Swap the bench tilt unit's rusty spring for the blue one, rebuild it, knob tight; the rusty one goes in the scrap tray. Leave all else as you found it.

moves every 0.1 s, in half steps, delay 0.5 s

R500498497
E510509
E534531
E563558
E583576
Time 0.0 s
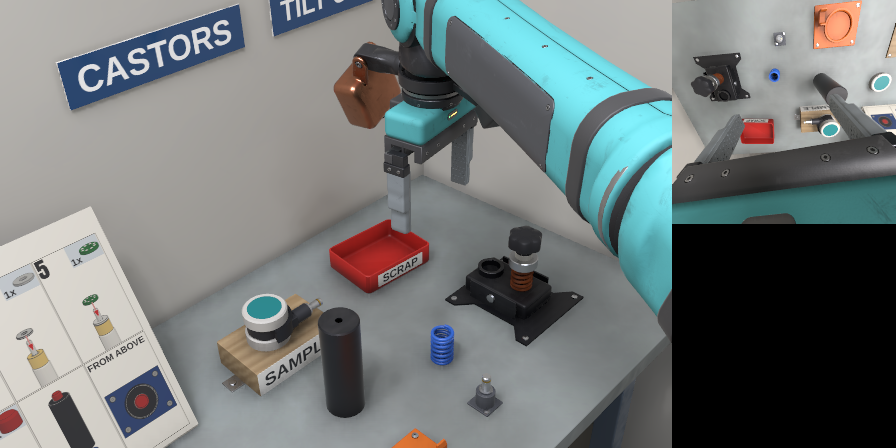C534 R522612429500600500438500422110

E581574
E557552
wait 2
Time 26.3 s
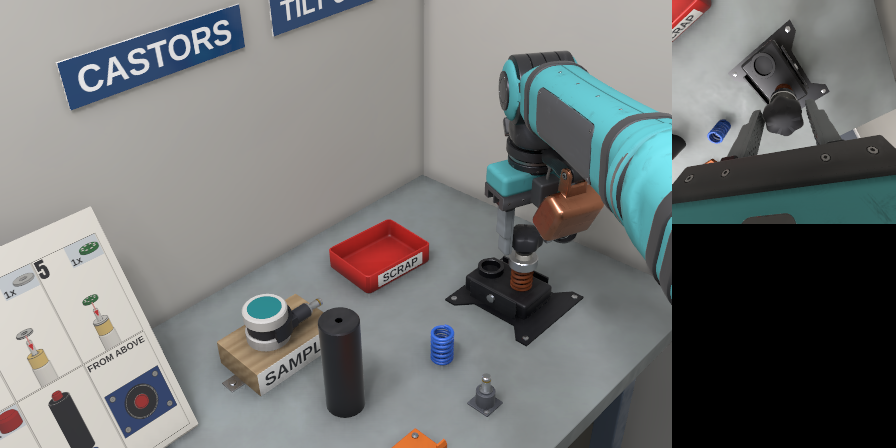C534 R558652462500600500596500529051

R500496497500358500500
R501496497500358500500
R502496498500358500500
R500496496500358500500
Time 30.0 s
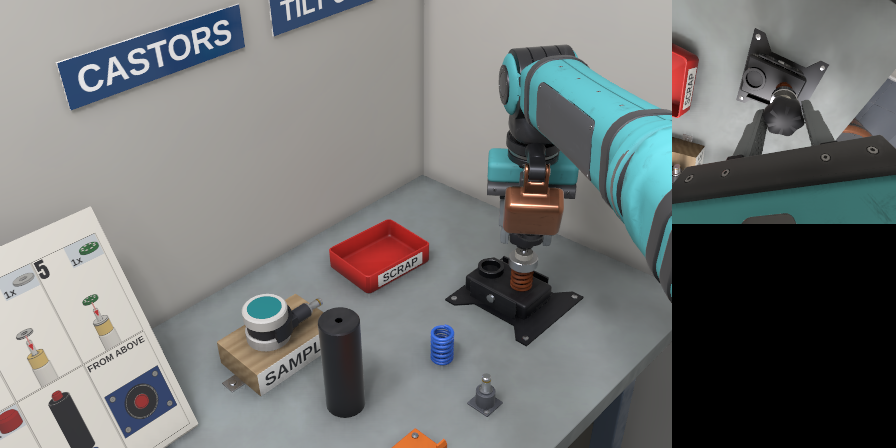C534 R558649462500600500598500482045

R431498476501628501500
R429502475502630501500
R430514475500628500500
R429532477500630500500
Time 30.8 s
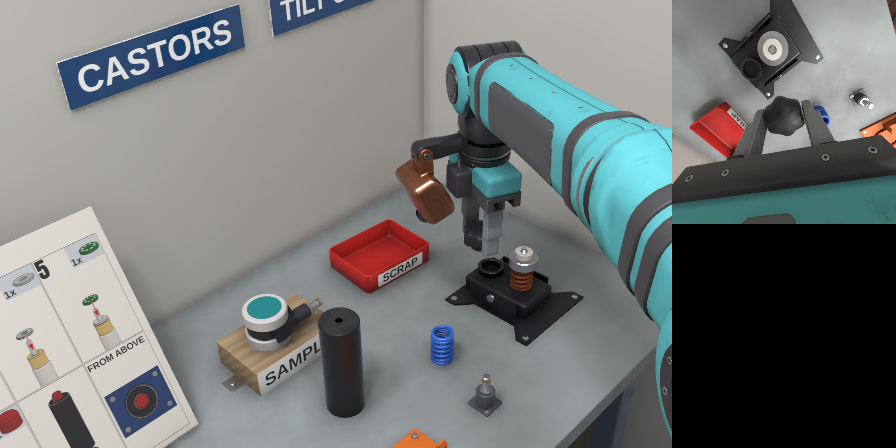C534 R538646456500600500514500401045

R489602495
R498570497
R500542497502502499500
R500520497
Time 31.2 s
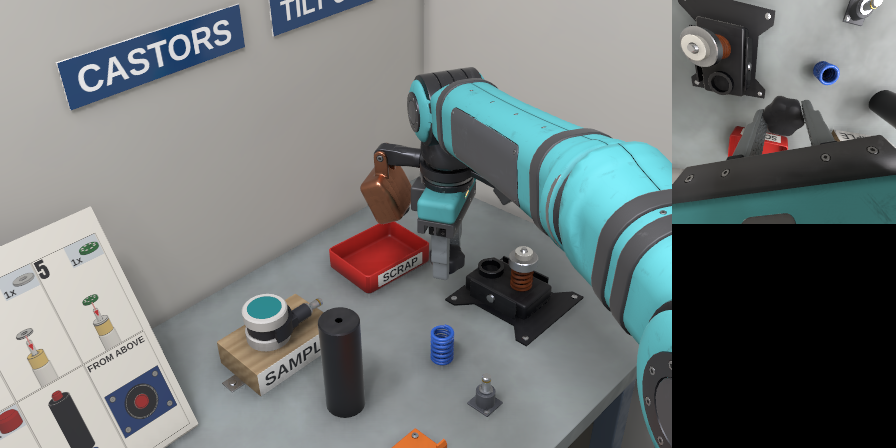C534 R528657453500600500449500414045

hold
hold
hold
R500496497500500500515
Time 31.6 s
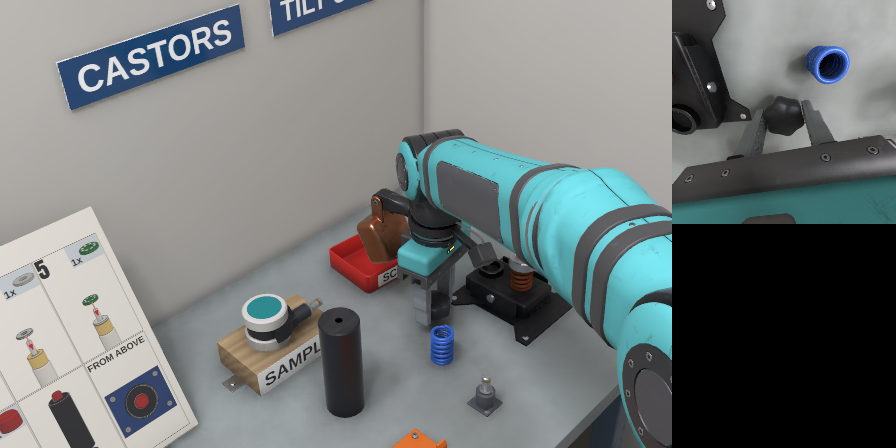C534 R525674452500600500438500422045

hold
hold
hold
R500490497
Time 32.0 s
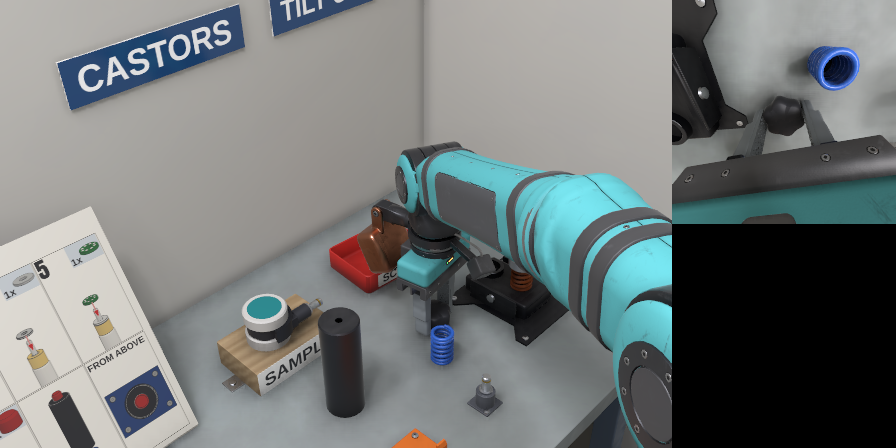C534 R525676452500600500437500422045

R500466497
R502432499
R508392501
R525370506
R562368517
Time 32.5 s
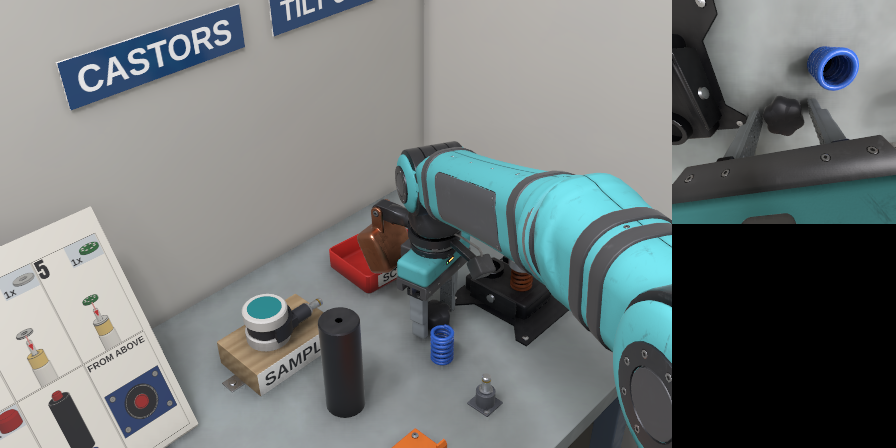C534 R525676452500600500437500422060

R601390529500500500495
R638434541
R648480543
R630530537500500500500
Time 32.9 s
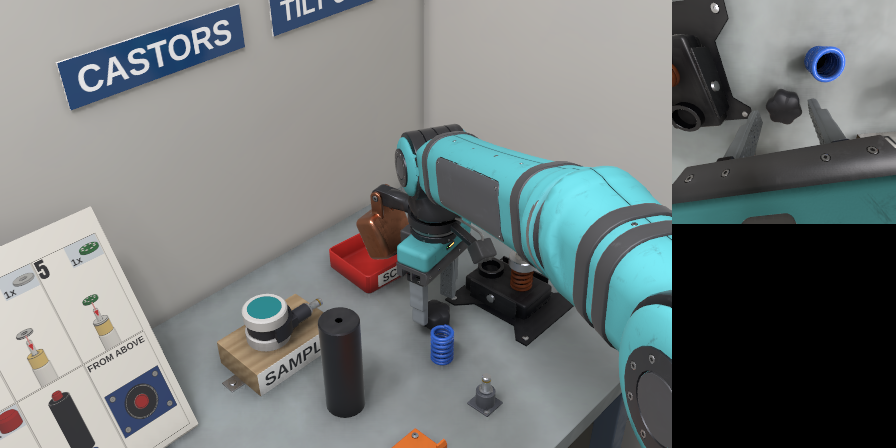C534 R526665453500600500437500422060

R595558526
R553564511
R524550504
R506528498
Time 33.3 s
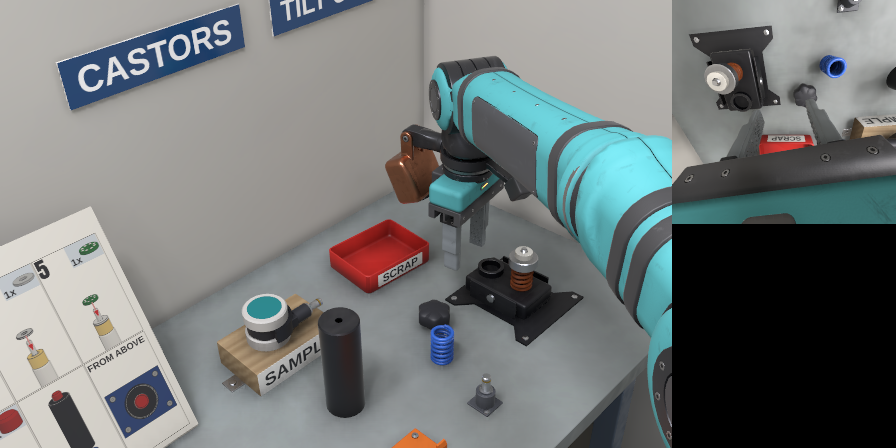C534 R542648458500600500437500422055

R500510497502500499481
hold
R499496498500500500500
hold
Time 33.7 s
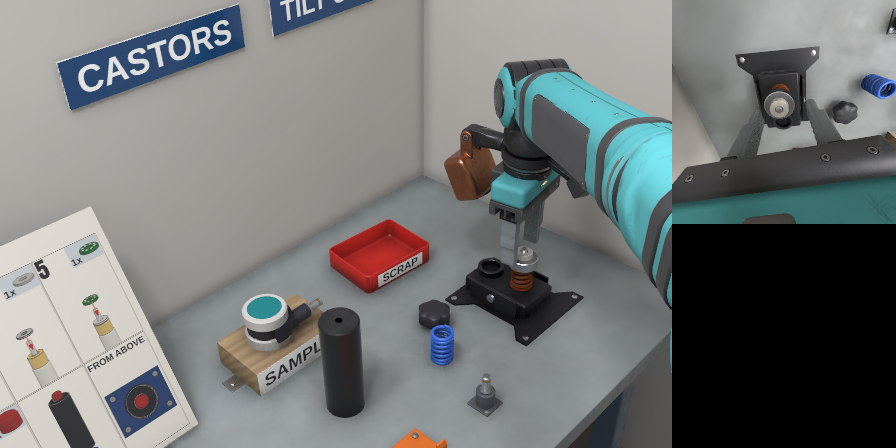C534 R557657462500600500437500422055

hold
R500496497500500500495
hold
hold
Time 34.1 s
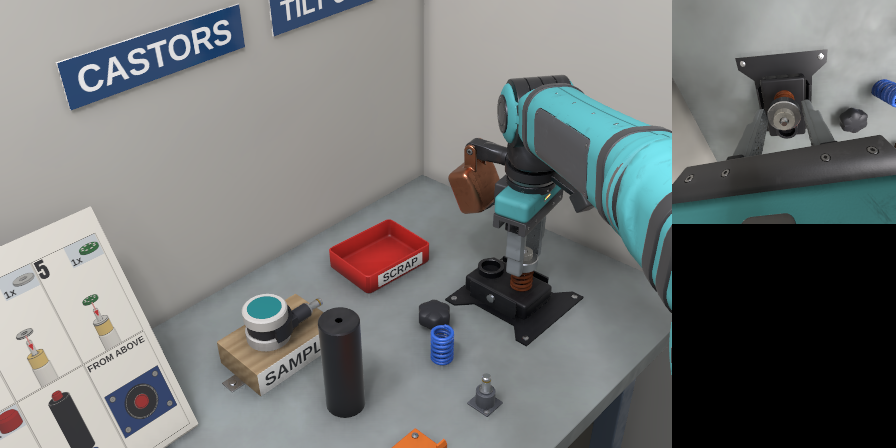C534 R558659462500600500437500422039

R500476497
R500456497
R498436501
R494432515
R477444554
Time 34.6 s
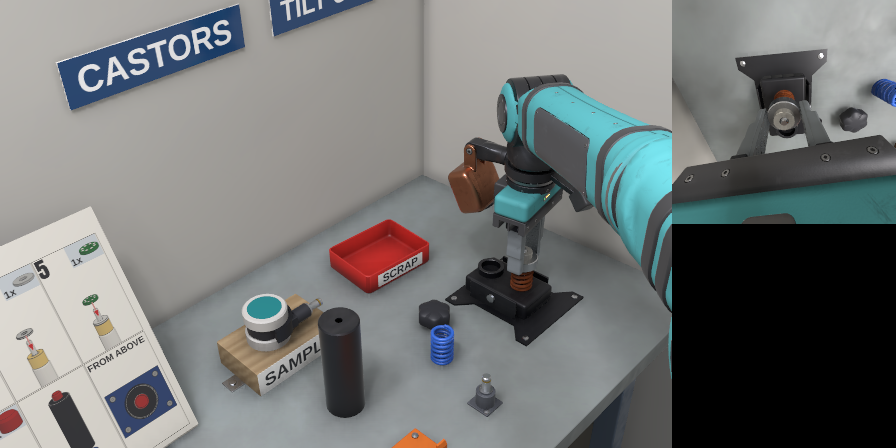C534 R558659462500600500437500422039

R461466598
R447500629
R445534639
R453580614
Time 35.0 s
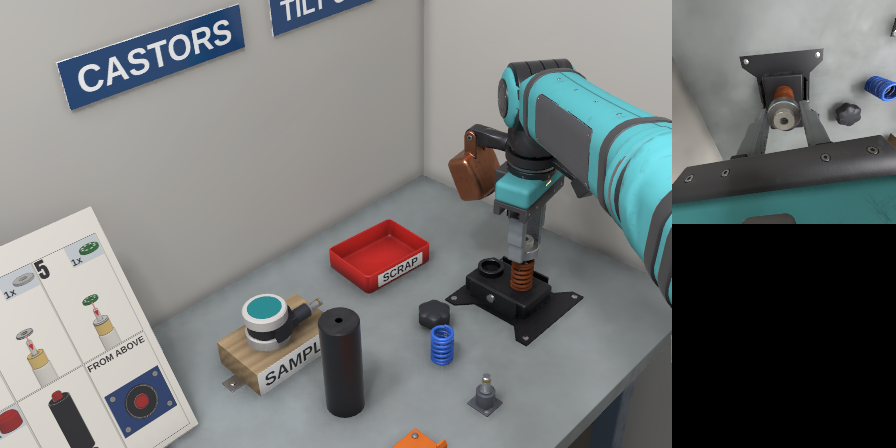C534 R558653462500600500437500422039

R467616580
R481630541
R493620516
R498588501
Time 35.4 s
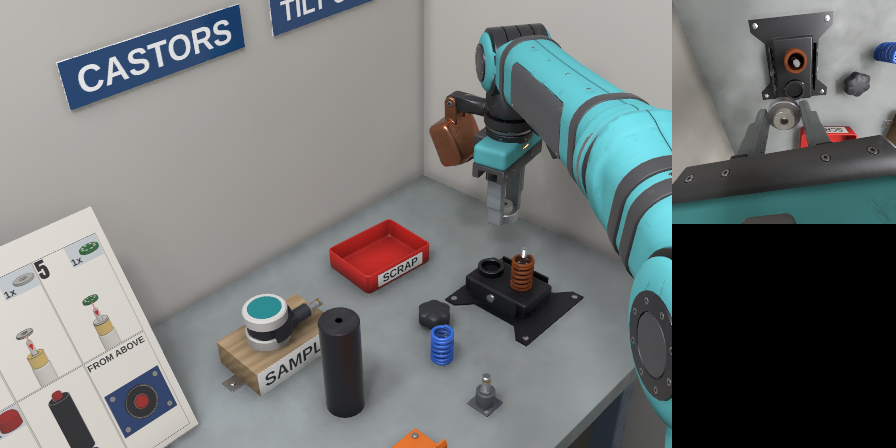C534 R550649481500600499437500422039

R500558497
hold
R502508499
hold
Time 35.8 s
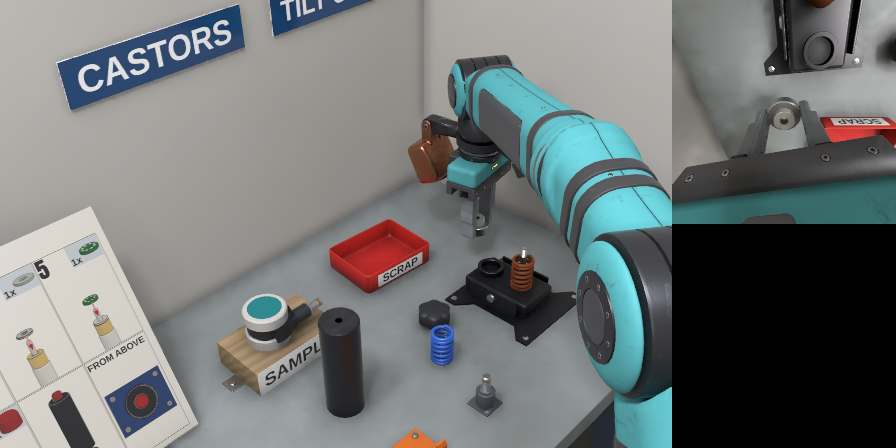C534 R546667492500600499437500422039

hold
R500496497
R500496497500500500516
hold
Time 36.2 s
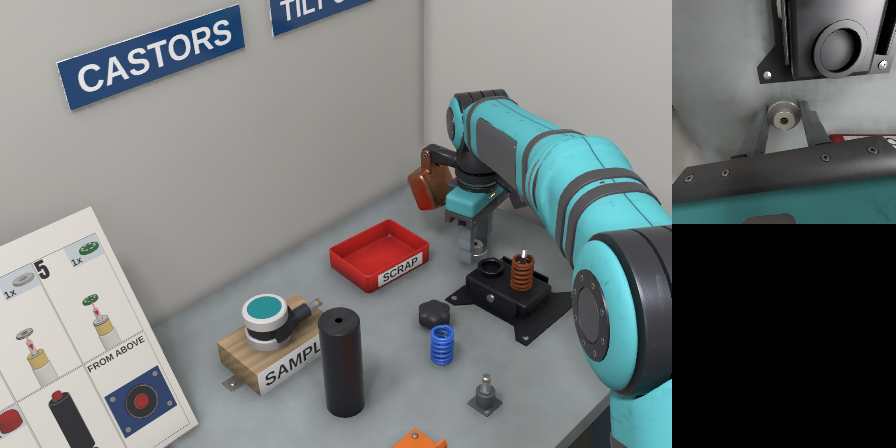C534 R546677492500600500437500422039

hold
hold
R500494497
R500474497
R500450497
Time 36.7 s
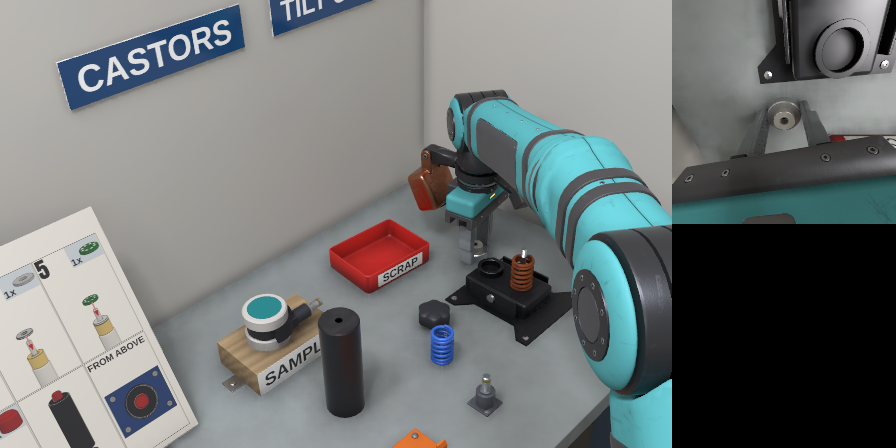C534 R546677492500600500437500422049

R502414496
R504390489
R512374470
R522374444500500500492
R536400410
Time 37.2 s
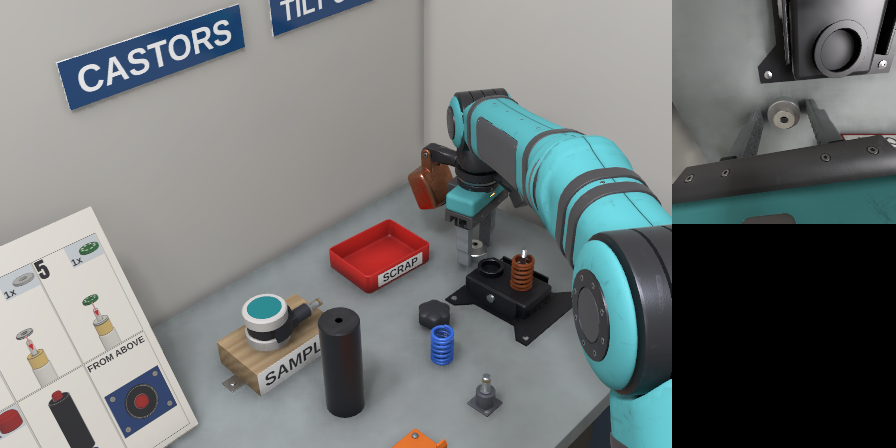C534 R546675492500600500437500422055

R546436381
R552482366
R551518369
R537554406
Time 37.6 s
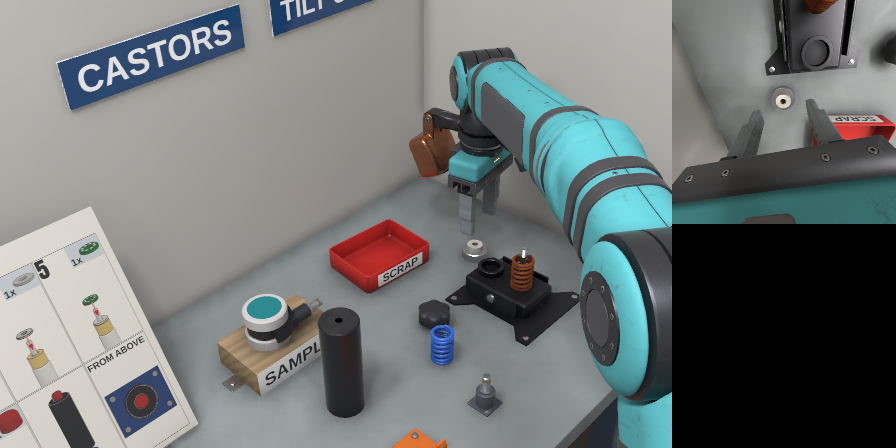C534 R547656489500600500437500422047

R522576447
R507572479
R501554494
R501526494
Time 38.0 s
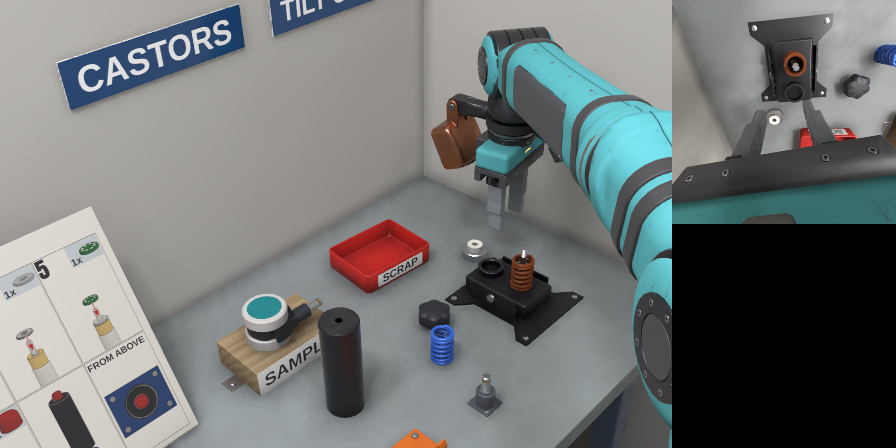C534 R555649469500600500438500422047

R500508497500500500480
hold
hold
R500496497503500500495
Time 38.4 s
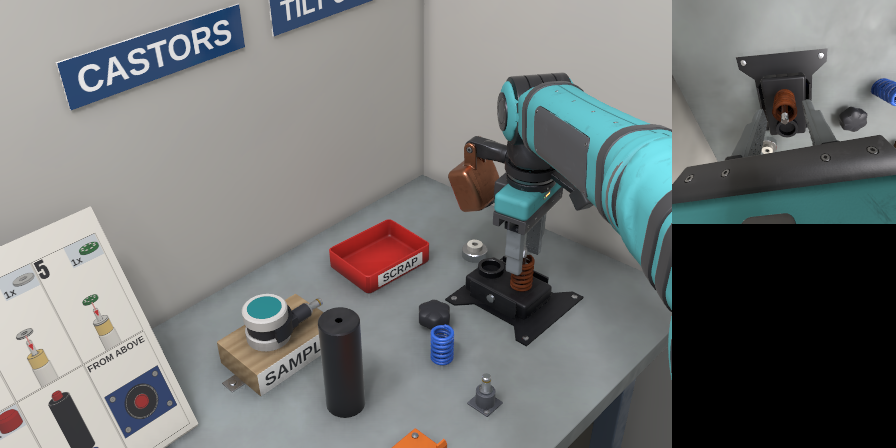C534 R558661462500600500438500422047

hold
hold
R500496497500500500500
hold
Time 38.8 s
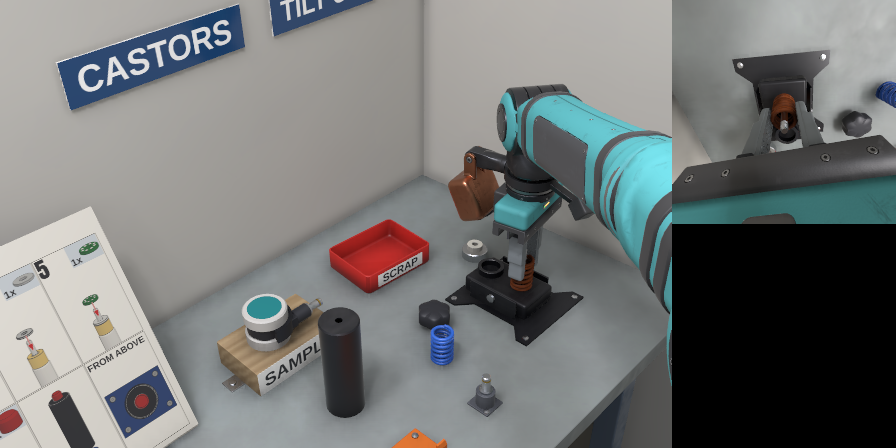C534 R558663462500600499438500422031

hold
R500470497
R500442497
R500408497
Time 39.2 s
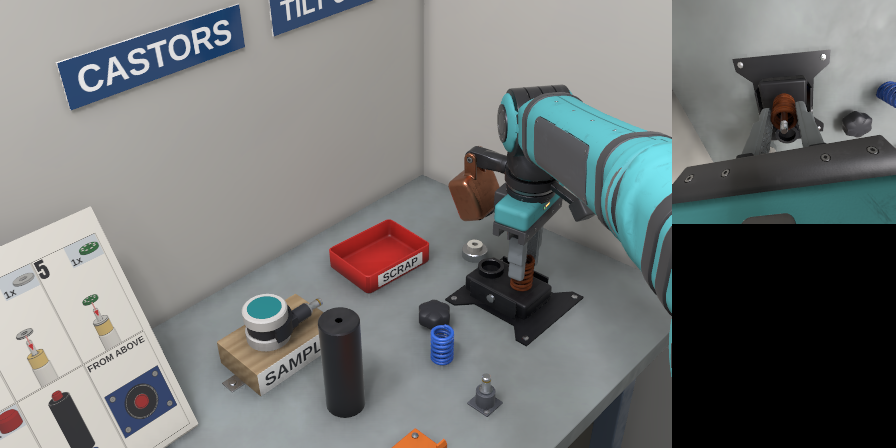C534 R558662462500600501438500422031

R496390501500498500500
R474390513500488500500
R447402527500474500500
R407432550500454500500
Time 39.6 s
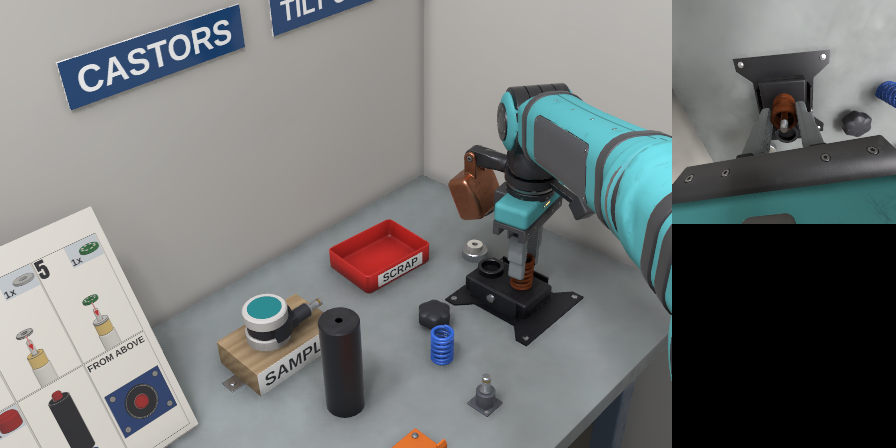C534 R558659462500600500438500422031

R376460567500438500500
R355484578500428500500
R348498580500424500500
R350516579501426502500
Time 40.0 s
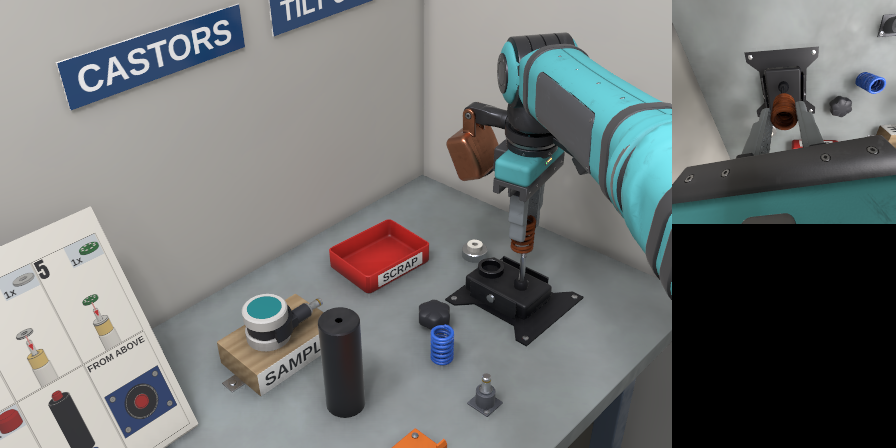C534 R555642464500600500442500419031

R356536575500428502500
R378568565500440502500
R405592549500452500500
R442592528500470500500
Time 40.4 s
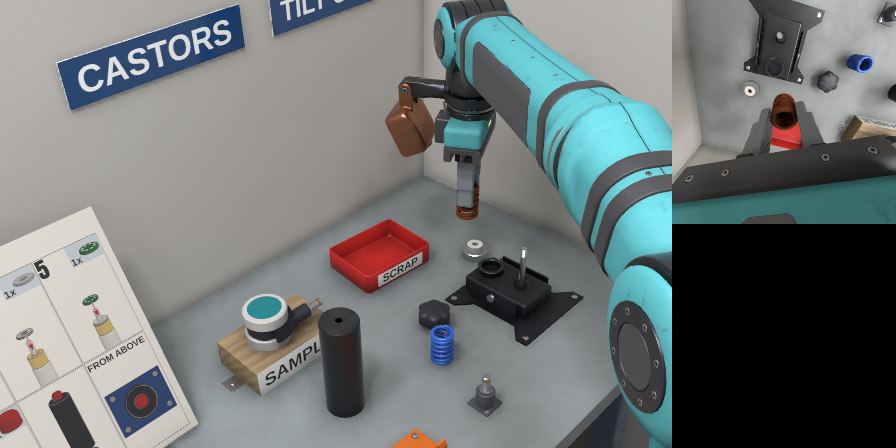C534 R536638474500600500471500404031

R472574513
R489540502
hold
R500502498
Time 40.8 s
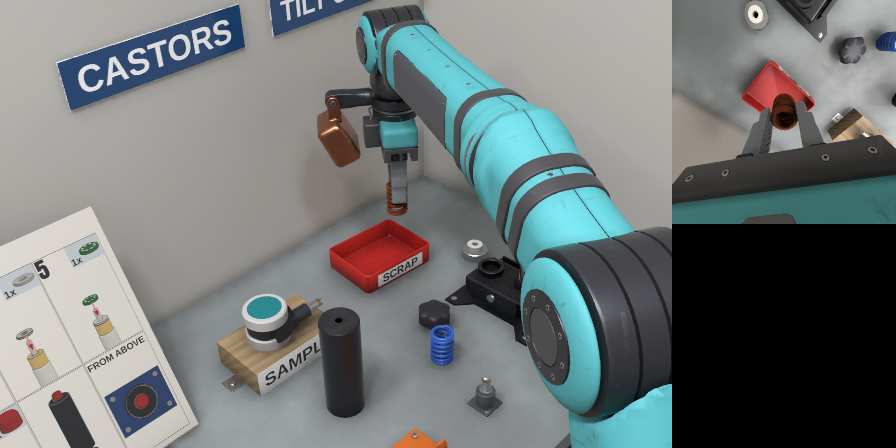C534 R511647488500600500513500401031

hold
hold
hold
R500514498
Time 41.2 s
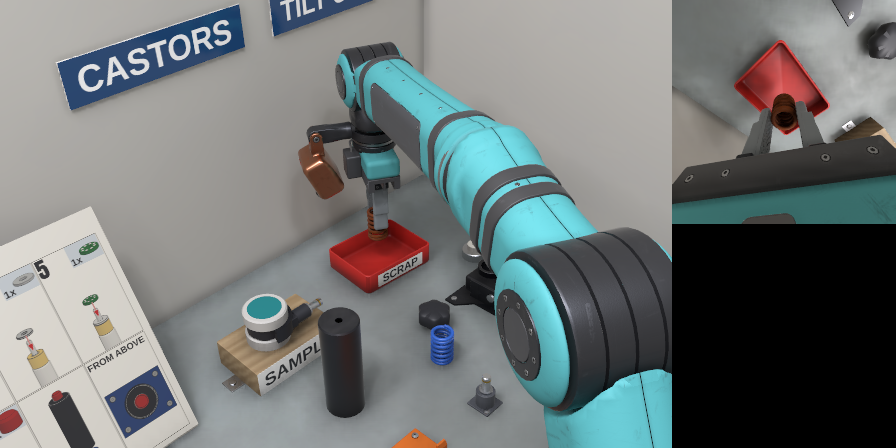C534 R508657490500600500519500402031

R500534498
R500552498
R500554498
R501544496
R501530496
R501514496
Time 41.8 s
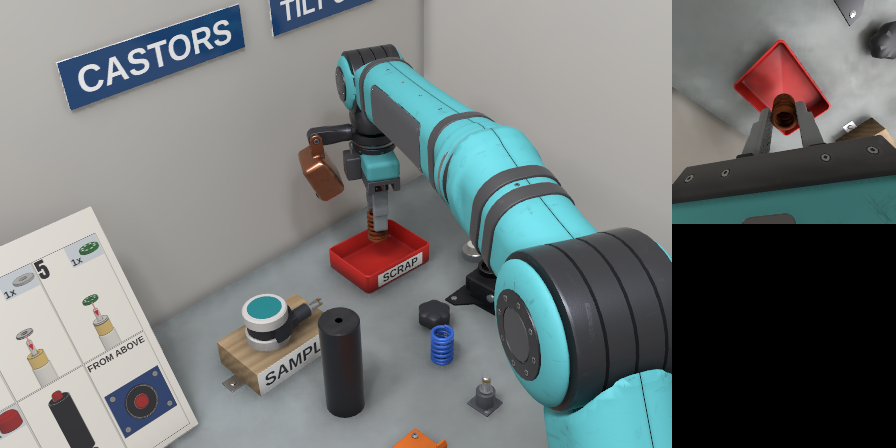C534 R508658490500600500519500402031

hold
hold
hold
R500496498502500500510
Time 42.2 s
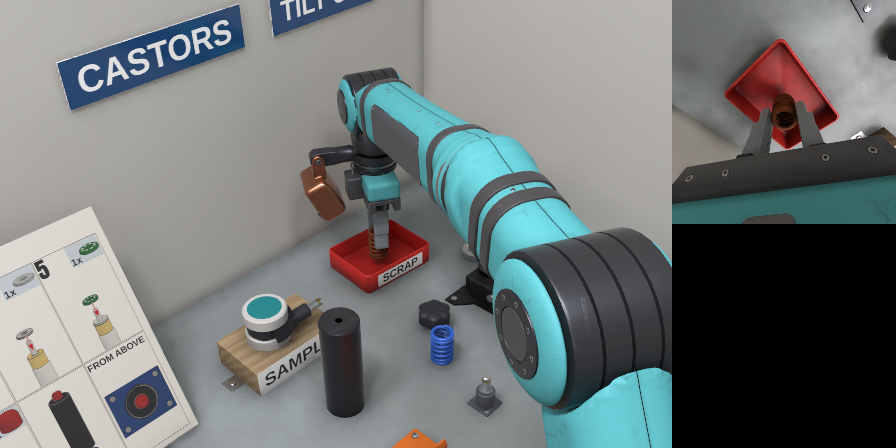C534 R508667490500600500519500402031

hold
hold
hold
R500484498
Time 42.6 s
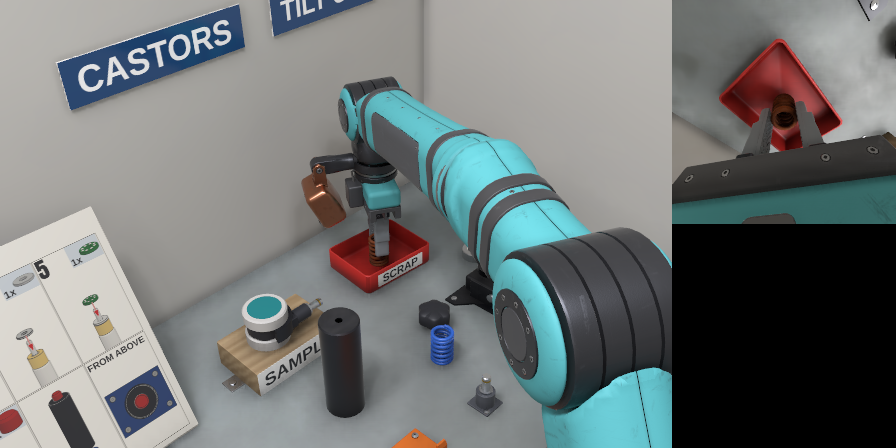C534 R508669490500600500519500402031

R500462498
R505432483500508500500
R515406454500522500500
R528404416500542500512
R539418383500560500500
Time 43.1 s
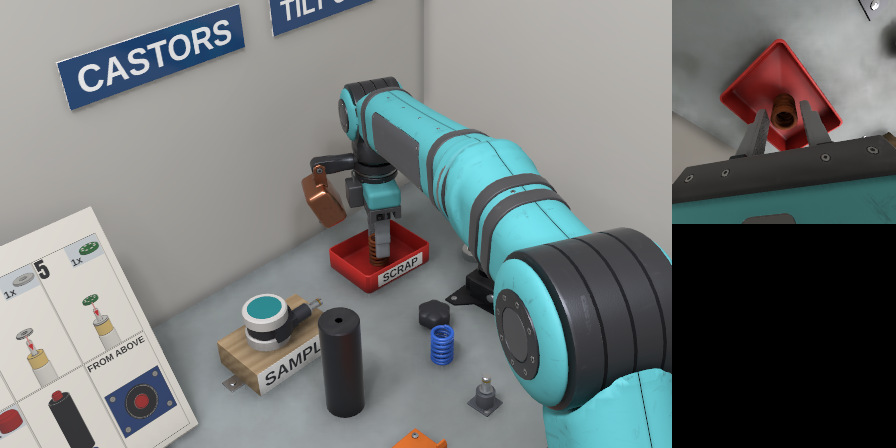C534 R508669490500600500519500402041

R547448360500572500500
R551472348500578500500
R554492344500580500500
R553504343500582500500
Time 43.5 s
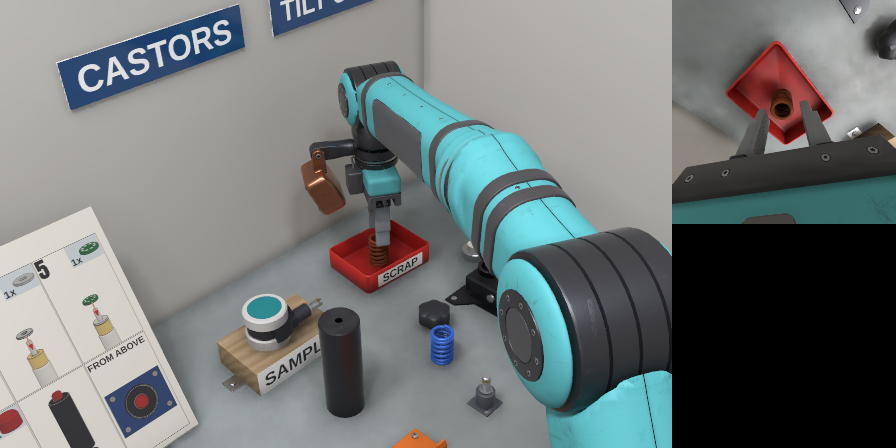C534 R509659486500600500513500401044

R551522353498576501500
R545540369498568501500
R535554399498552501500
R521556436500534500500
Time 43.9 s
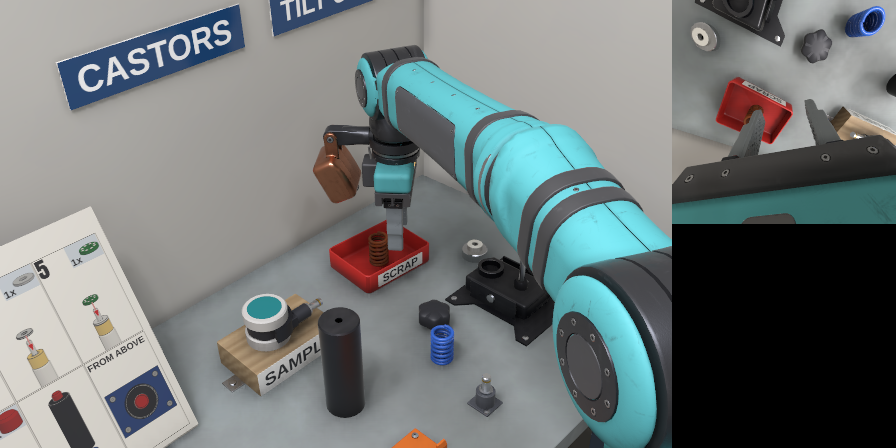C534 R516650464500600501473501404053

R510542466
R504524487
hold
R503498497500500500500
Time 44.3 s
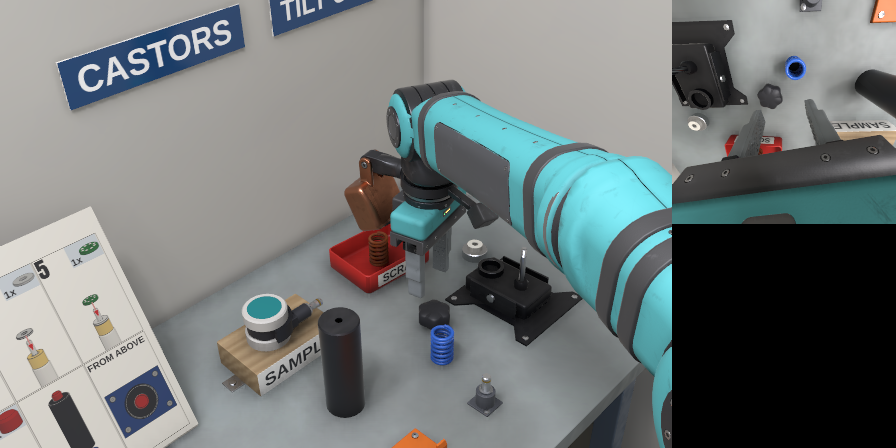C534 R525655441500600500435500424053

R500496497
hold
R499500499500500500494
R499514499
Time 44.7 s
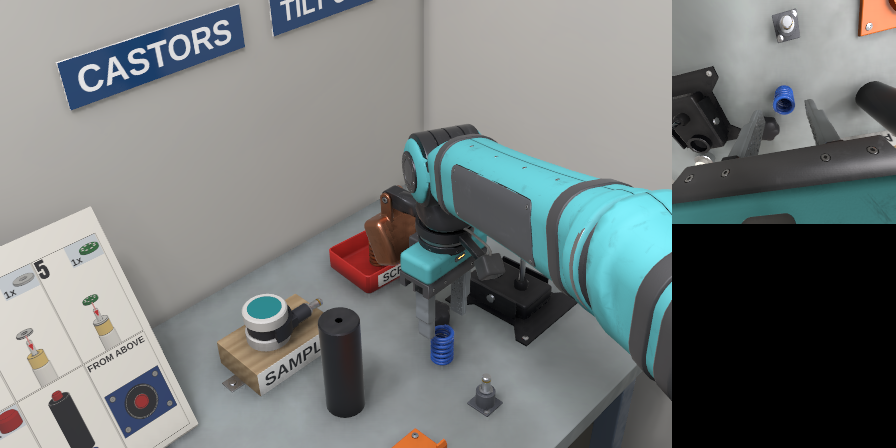C534 R527662435500600500427500431053

R499532499
R499544499
R499544499
R500528500
hold
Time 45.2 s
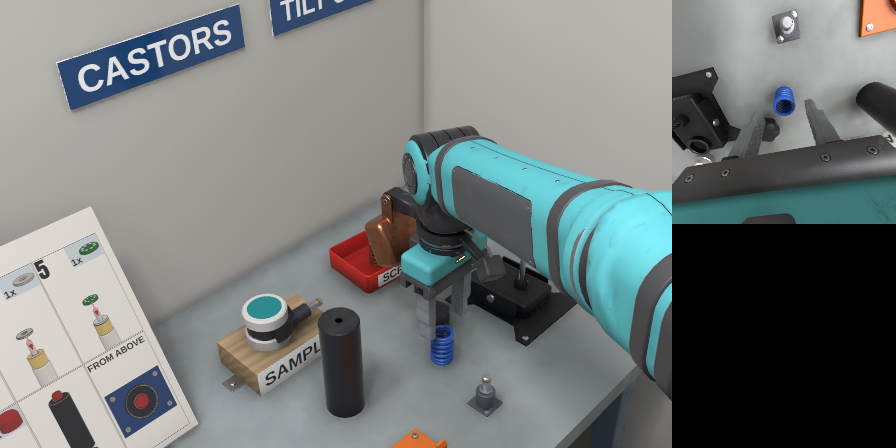C534 R527662435500600500427500431047

hold
R500498497
R500498497500500500480
hold
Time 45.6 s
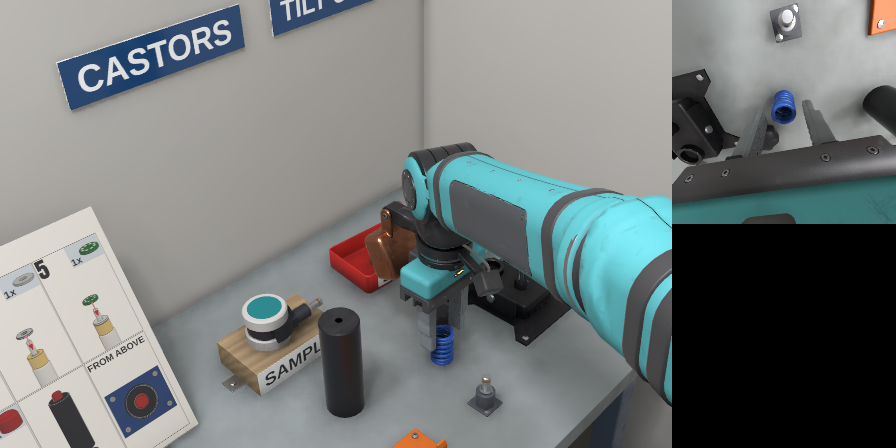C534 R526669435500600500427500431047

hold
hold
hold
R500496497500500500494
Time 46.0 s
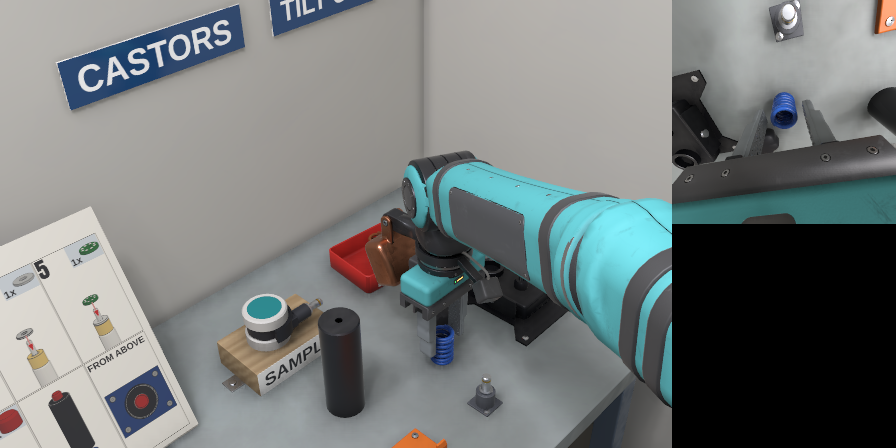C534 R526670435500600500427500431047

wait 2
R500470497
R501440499
R506398503
R516370509
R538360530500496500500
R564368552500492500500
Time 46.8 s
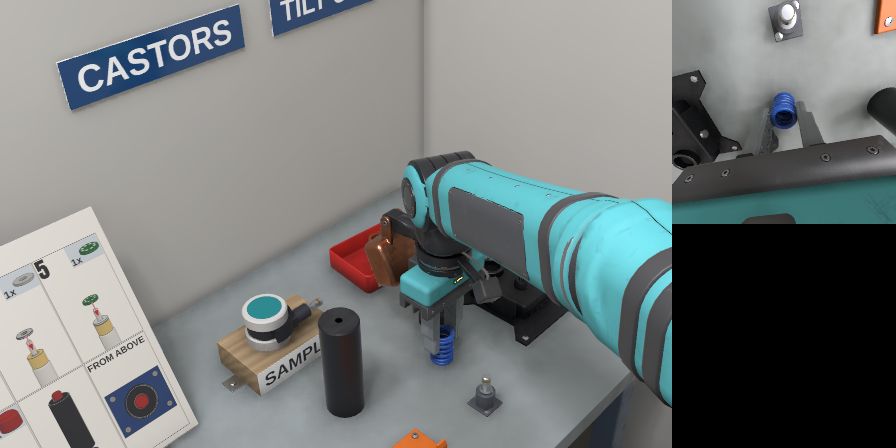C534 R526670435500600500427500431031

R593406580500488500500
R614444598501486499500
R622482604501484499500
R615502598501484499500
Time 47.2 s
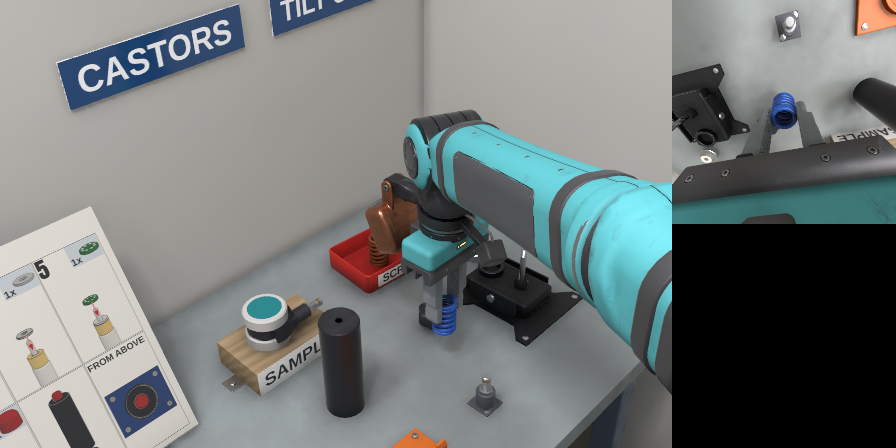C534 R527654436500600500427500431031

R588516574501488499500
R560524548502492499500
R530520524
hold
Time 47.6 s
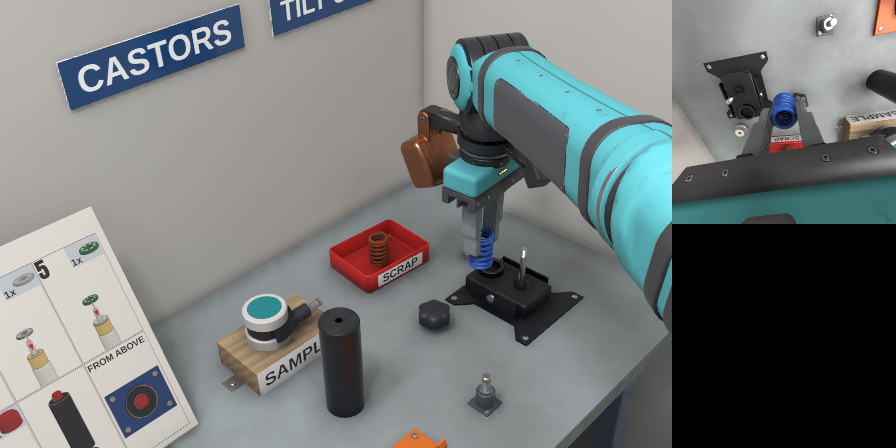C534 R542639449499600500432499427031

hold
hold
hold
R500514497
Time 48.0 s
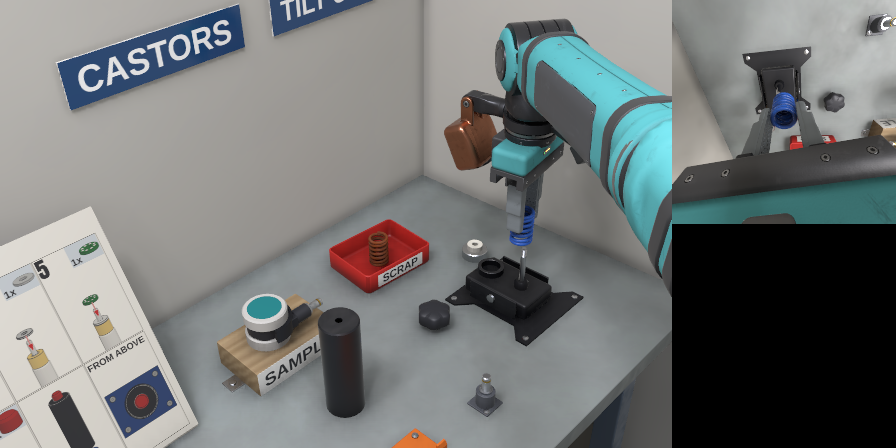C534 R556642462500600500437500422031

R502532496
R502558496
R500570497
R500574497
R500566497
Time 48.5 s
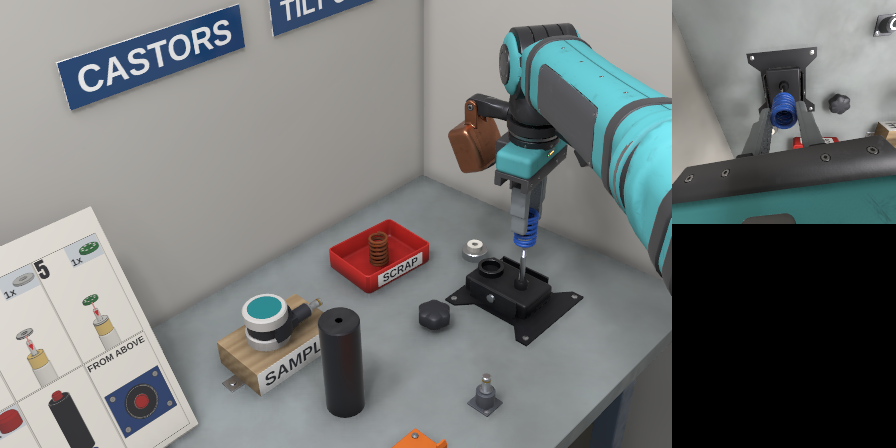C534 R557644462500600501437500422031

R500550497
R500536497500500500500
hold
R500508497
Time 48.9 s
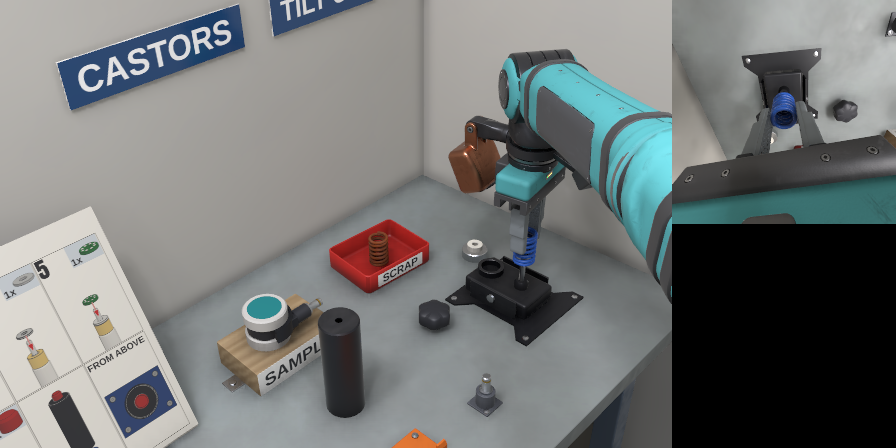C534 R558653462500600500437500422031

hold
hold
R500498497500500500516
hold
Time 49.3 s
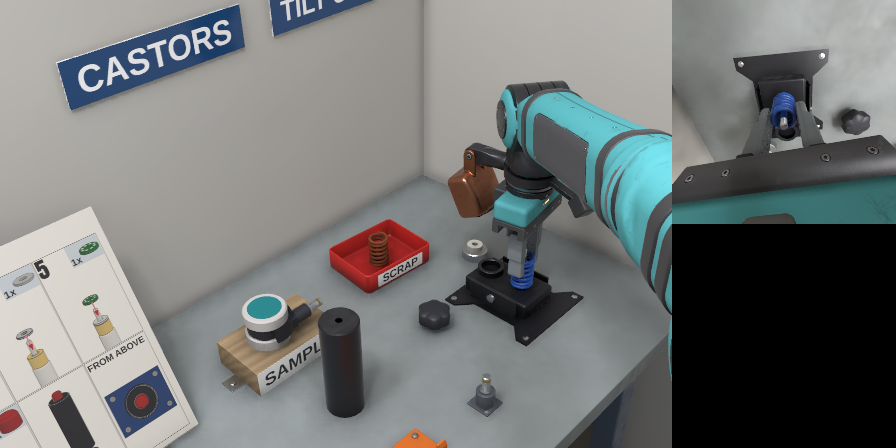C534 R558662462500600500437500422031

hold
hold
R500492497
R500472497
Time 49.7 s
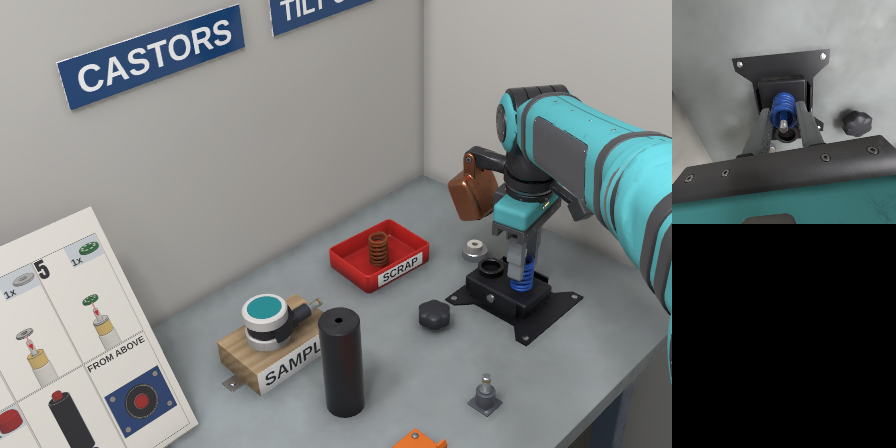C534 R558663462500600500437500422045

R500448500
R494422512
R487414531
R471430572
R457460609500500500514
